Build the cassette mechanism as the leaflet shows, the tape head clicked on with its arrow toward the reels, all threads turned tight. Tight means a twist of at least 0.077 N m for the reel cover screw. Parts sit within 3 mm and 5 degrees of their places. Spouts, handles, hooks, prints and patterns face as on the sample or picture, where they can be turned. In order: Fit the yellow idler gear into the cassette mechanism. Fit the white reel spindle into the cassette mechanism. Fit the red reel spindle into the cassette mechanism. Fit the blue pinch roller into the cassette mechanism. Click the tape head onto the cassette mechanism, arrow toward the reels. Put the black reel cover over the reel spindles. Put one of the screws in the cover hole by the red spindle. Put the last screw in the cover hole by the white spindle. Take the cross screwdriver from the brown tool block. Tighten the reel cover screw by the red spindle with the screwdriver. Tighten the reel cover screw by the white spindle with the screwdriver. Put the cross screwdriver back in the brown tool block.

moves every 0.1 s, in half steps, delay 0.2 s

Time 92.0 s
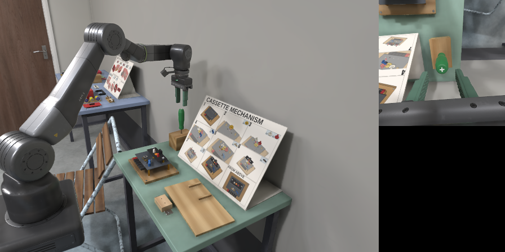C523 R492597540500600499442500582048e430519474

hold
R499506497
R499518497
R499532497
R498540499
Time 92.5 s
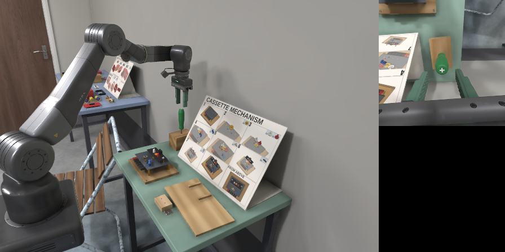C523 R492598540500600500442500582048e430519474

R499544497
R499544497
R499542497
R499538497
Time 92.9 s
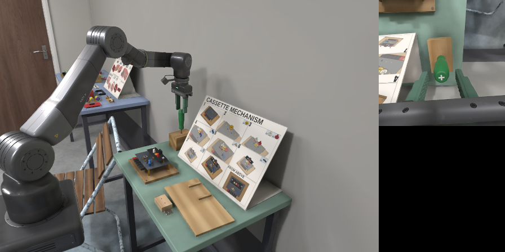C523 R492607540500600500443500582048e431521476

R499528497
hold
R499500497
hold
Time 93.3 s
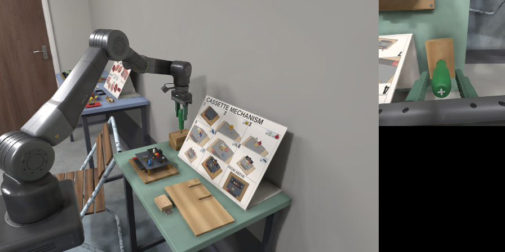C523 R492615540500600500443500582048e432523478

hold
R499498497503500499468
hold
R500498496500500500500
hold
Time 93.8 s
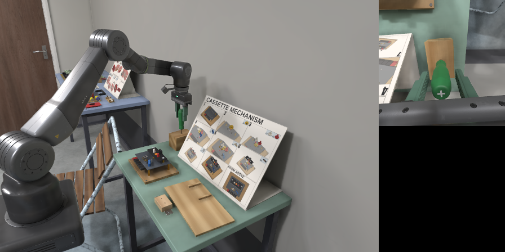C523 R491615540500600500443500582048e431523477

hold
hold
R499488497
R499468497
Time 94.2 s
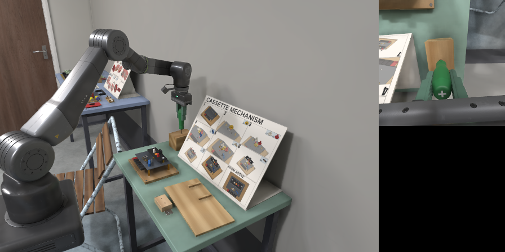C523 R492615540500600500443500582027e432523477

R499434497
R499402497
R497386490500492500500
R495386481500476500500
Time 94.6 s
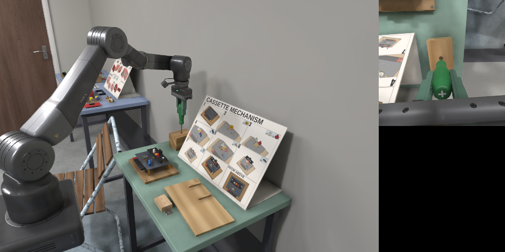C523 R492602540500600500443500582027e430519475

R489414463500448500500
R483460444500416500500
R480496430500396500500
R478510425500390500500
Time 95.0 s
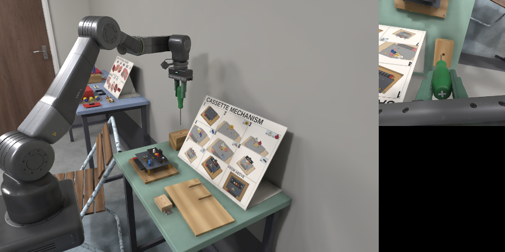C523 R489585533500600500416500555027e426510467

R478512425498390499500
R478512425498390499500
R478510425500388500500
R478510425500388500500
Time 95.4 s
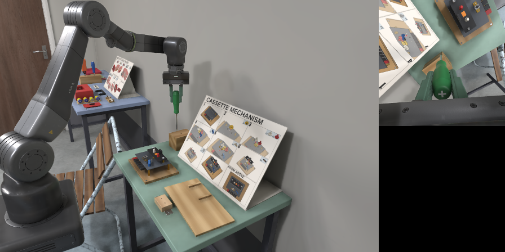C523 R485588517500600500403500476027e421501456

R478510425498388499500
R477512427498388499500
R477512427500388500500
R479512427500390500500
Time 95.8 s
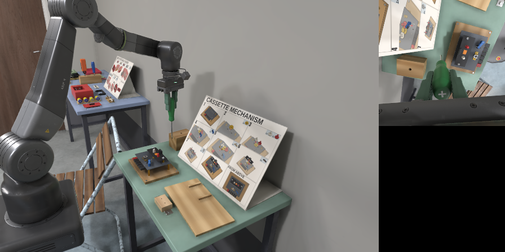C523 R480591502500600500453500412027e416494446

R479512427500390500500
R479514429500392500500
R481518439501410498500
R486520458501438498500
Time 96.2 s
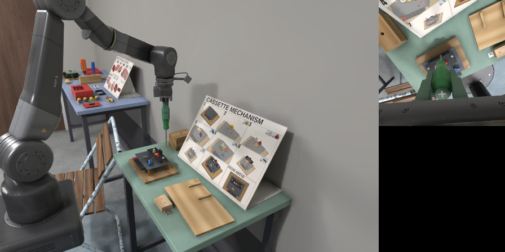C523 R476594486500600501532500405027e412490437

R492518477498464499500
hold
R499500497500496500500
hold
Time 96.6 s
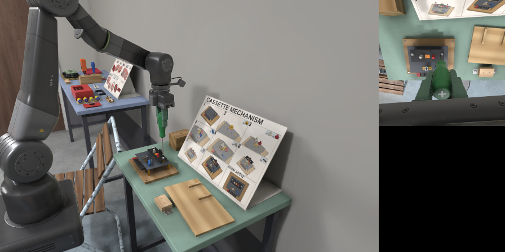C523 R474598481501600500560500420027e411489434

hold
R500502500498500499500
R500506500496500500500
R500512500
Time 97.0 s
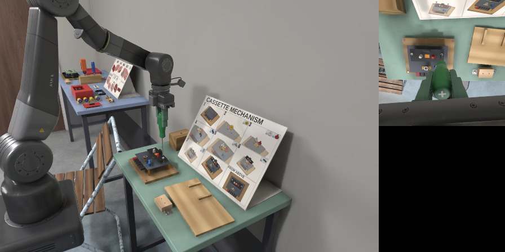C523 R475598480501600500560499420027e411489435

R501514498498508499500
R499510497500546500500
R499504497500588500500
R499504497500610500500
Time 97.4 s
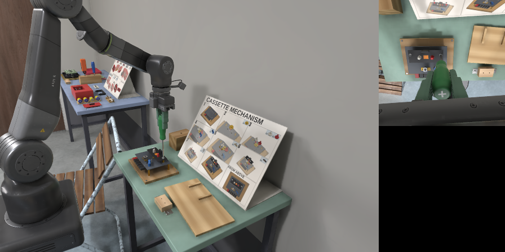C523 R475600481500600498548498412027e412490436

R499504497500614500500
R498504499500616500500
R498504499500616500500
R498504499500614500500
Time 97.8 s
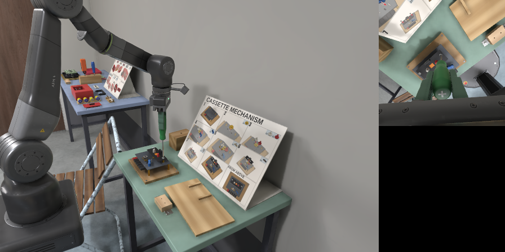C523 R475600481499600499468498405027e413490436

R498504499500614500500
R498504499500614500500
R498504499500614500500
R498504499500616500500
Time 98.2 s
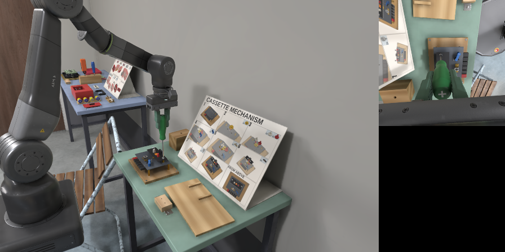C523 R474600481498600500408498461027e413490436

R498504499500616500500
R498504499500614500500
R498504499500614500500
R500504500502614501500
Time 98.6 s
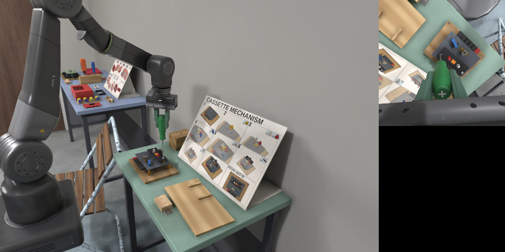C523 R474600481499600501410498543027e412490435

R501504498502614501500
R500504500500616500500
R498504499500616500500
R498504499500614500500
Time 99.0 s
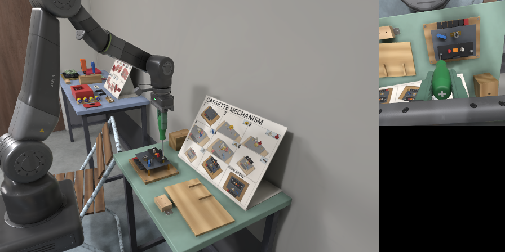C523 R474600481500600502472498596027e412489435

R501504498502614501500
R501506498502614501500
R500506500500614500500
R498506499500616500500
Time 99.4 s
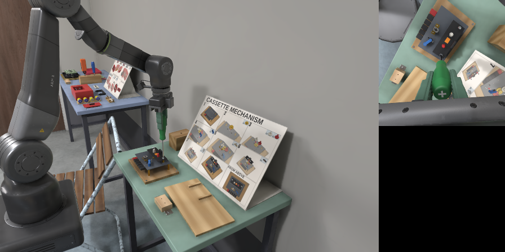C523 R475600481501600502553498585027e412489435

R501506498500616500500
R501506498502614501500
R501506498500614500500
R499506497500616500500
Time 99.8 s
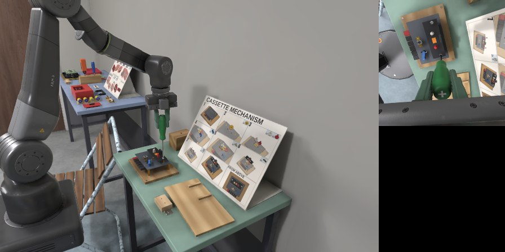C523 R475600481502600500599498516027e412490436

R499506497500608500500
R499506497500568500500
hold
hold
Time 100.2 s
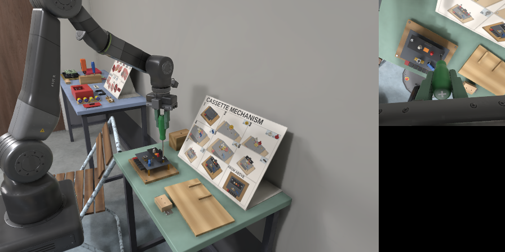C523 R475600481501600499585498448027e412490436

hold
R498496499
R498488499501494498500
R499488497501454498500
R499494497500410500500
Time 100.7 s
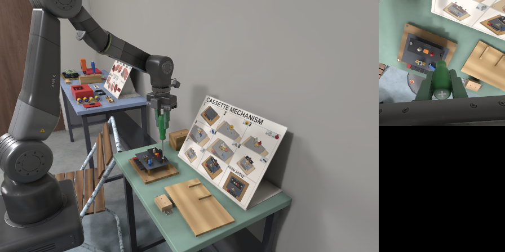C523 R475599481502600499585498448027e412490436

R500498500500390500500
R500498500500386500500
R498498499500386500500
R497498497500386500500
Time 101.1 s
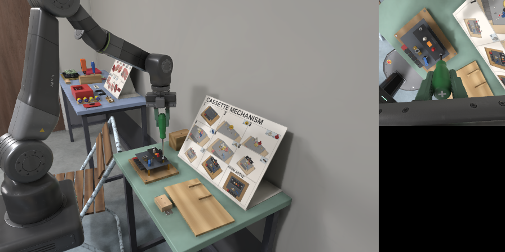C523 R475599481502600500598498520027e411489435

R497500497500386500500
R498500499500384500500
R498498499500384500500
R498498499500386500500
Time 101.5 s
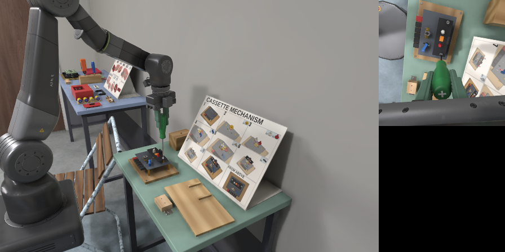C523 R475599481501600502549498587027e411489435

R499498497500386500500
R499498497500384500500
R499498497500384500500
R498498499501386498500
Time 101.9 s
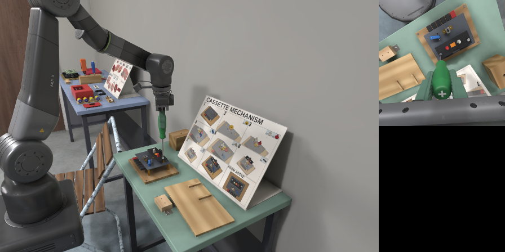C523 R475599481499600502466498594027e412489435

R498500499501386498500
R497498497500386500500
R499498497500386500500
R499498497500384500500
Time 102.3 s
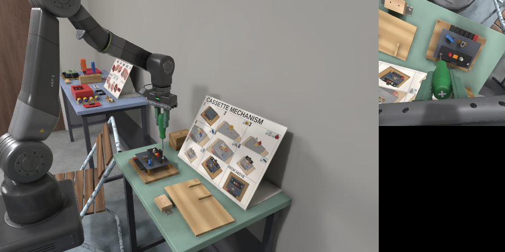C523 R474599481498600501407498536027e412489435

R499500497501384498500
R499498497501386498500
R499498497500386500500
R500500500500392500500
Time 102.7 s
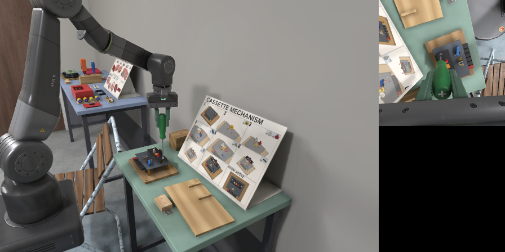C523 R474599481498600500412498453027e412490435

R500508500501432498500
R499512497501484498500
R497510497500544500500
R498506499500590500500
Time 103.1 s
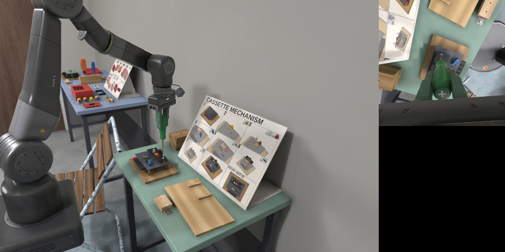C523 R474600481499600499444499417027e413490436

R498506499500612500500
R498506499499616502500
R498506499499616502500
R498506499500618500500
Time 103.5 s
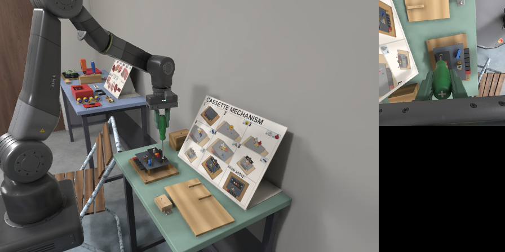C523 R474600481498600500403498476027e413490436

R498506499502618501500
R500506500502616501500
R500506500502616501500
R500506500502618501500
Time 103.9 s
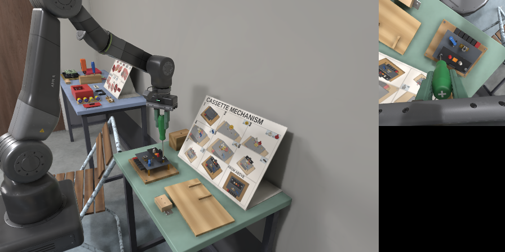C523 R474600481499600502418498558027e412490436

R500506500502618501500
R500506500502616501500
R500506500500616500500
R500506500500618500500
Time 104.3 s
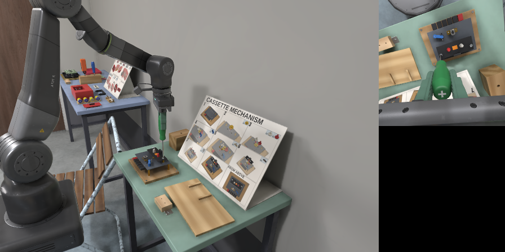C523 R475600481500600502490498599027e412490435

R500506500501618498500
R499506497503616499500
R501506498503616499500
R501506498502618501500
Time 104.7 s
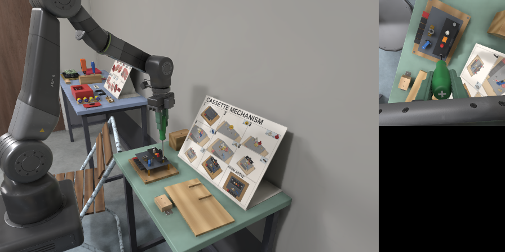C523 R474600481502600501569498573027e412489435

R501506498500618500500
R501506498500618500500
R501506498500616500500
R499506497501608498500
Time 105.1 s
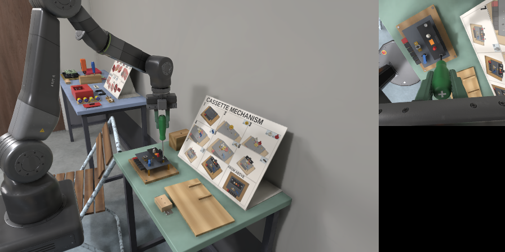C523 R475600481501600500600499495027e412490436

R499506497501570498500
hold
R501506498500506500500
hold
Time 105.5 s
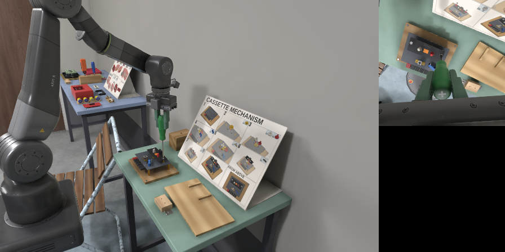C523 R475600481501600499585499447027e412490436

R501504498
R501496498
R501488498501494498500
R499488497501454498500
R498494499501410498500
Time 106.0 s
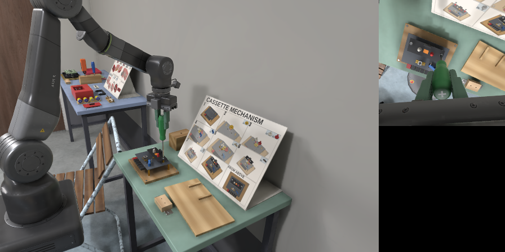C523 R475600481501600499585499447027e412490436

R498500499500390500500
R498500499500386500500
R499498497500386500500
R499498497500386500500
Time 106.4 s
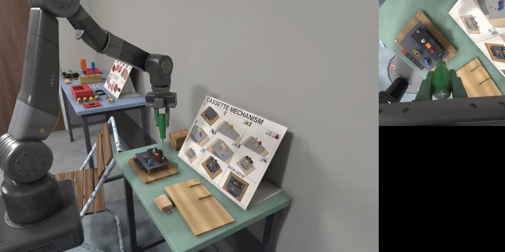C523 R475599481502600500600498509027e411489435

R498498499500386500500
R498498499500384500500
R496498499500384500500
R496500499500386500500
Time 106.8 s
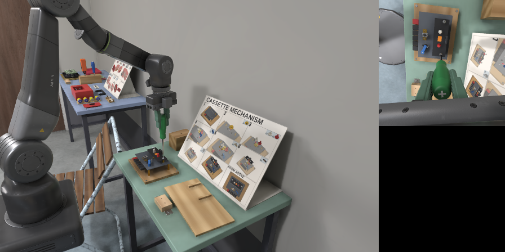C523 R475599481501600502558498581027e411489435

R499498497501386498500
R499498497501386498500
R499498497500384500500
R498500499500384500500
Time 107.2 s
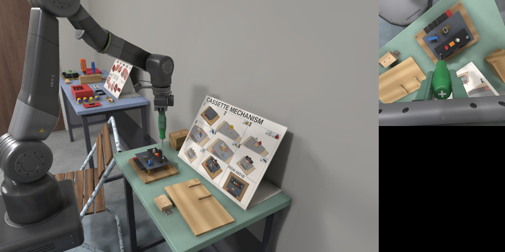C523 R475599481500600503477498597027e412489435

R498500499500386500500
R499498497501386498500
R499498497501386498500
R499498497500386500500
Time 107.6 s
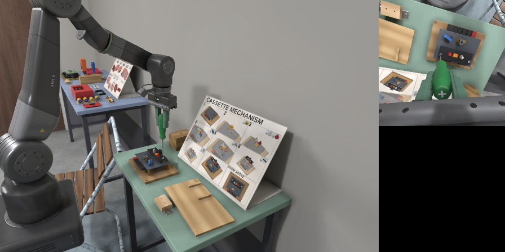C523 R474599481498600501411498546027e412490435

R499498497500384500500
R499498497501384498500
R499498497501386498500
R499500497501394498500
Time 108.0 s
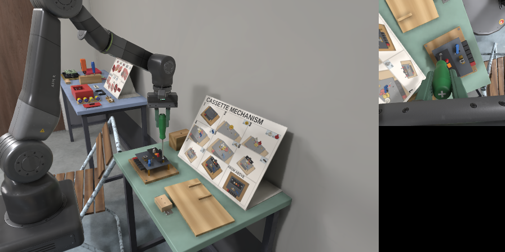C523 R475599481498600500407498463027e412490436

R500508500500432500500
R498514499500482500500
R498510499500544500500
R499506497500590500500
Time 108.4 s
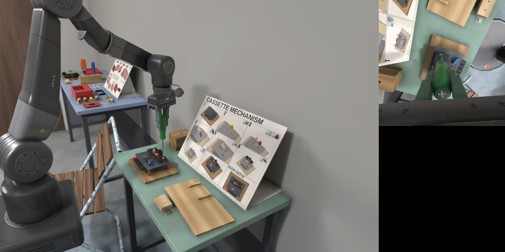C523 R475600481498600499445498416027e413490436

R499506497500612500500
R498506499500616500500
R498506499499618502500
R498506499499618502500
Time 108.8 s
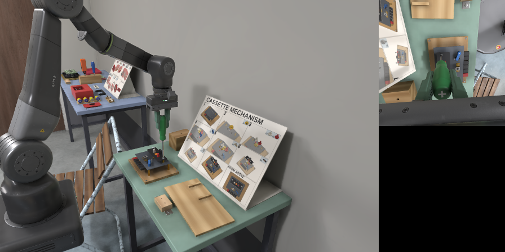C523 R474600481498600500406499466027e413490436

R498506499500618500500
R498506499500616500500
R498506499502616501500
R498506499502618501500
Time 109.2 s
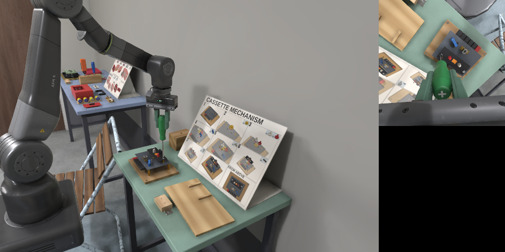C523 R474600481499600501413499549027e413490436

R498506499502618501500
R500506500502616501500
R500506500502616501500
R500506500502618501500
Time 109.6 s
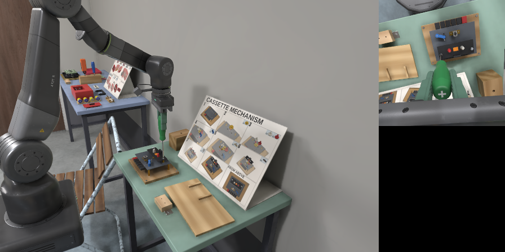C523 R474600481500600502480498598027e412490435

R500506500502618501500
R500506500502618501500
R500506500502618501500
R500506500500616500500
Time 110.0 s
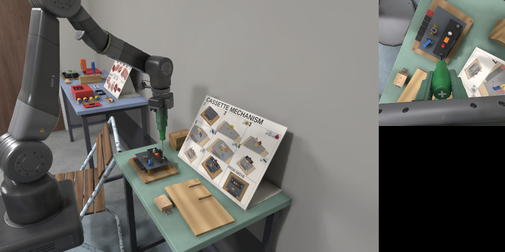C523 R475601481501600501561498580027e412490436

R501506498501616498500
R501506498501618498500
R501506498503618499500
R501506498501610498500
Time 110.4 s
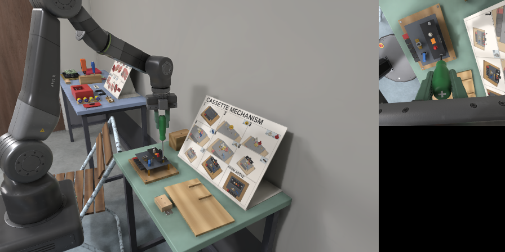C523 R475601481502600500600498507027e412490436

R501506498501570498500
hold
R501506498501506498500
hold
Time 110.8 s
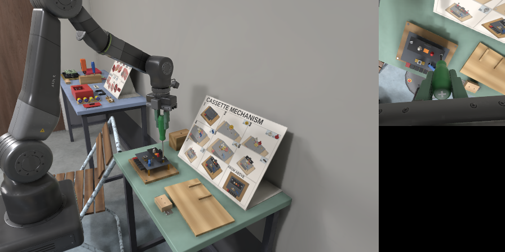C523 R475601481501600499585498447027e412490436

hold
R501496498
R501488498500494500500
R501488498500454500500
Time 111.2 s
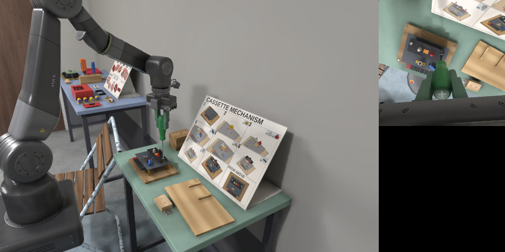C523 R475601481501600499584498447027e412490436

R499494497501410498500
R499498497500390500500
R498500499500386500500
R498500499500386500500
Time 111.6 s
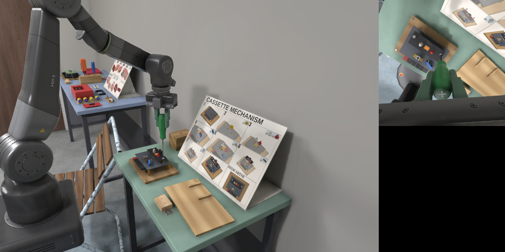C523 R475599481502600500599498488027e411489435

R498498499500386500500
R499498497500386500500
R499498497500384500500
R496498499500384500500
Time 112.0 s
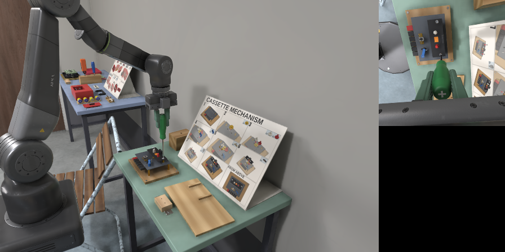C523 R475599481502600501574498567027e411489435

R496498499500386500500
R498500499500386500500
R499500497500386500500
R499498497500384500500
